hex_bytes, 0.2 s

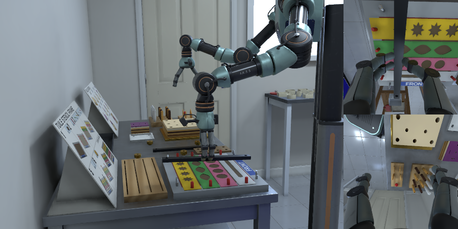R 82 198 1865, 0 100 0, -96 0 -26, 126, tips 0 -75 145, 12 74 146, -12 74 147. L 99 345 1034, 0 100 0, -10 0 99, 14, tips 0 11 144, 12 -21 146, -12 -21 145. Base. Camera 450, -1 20 98, 100 3 0

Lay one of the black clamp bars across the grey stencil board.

800800800800800800000800800800800800800800800800800800800800800800FF58008008008008008008008008007D07F989A
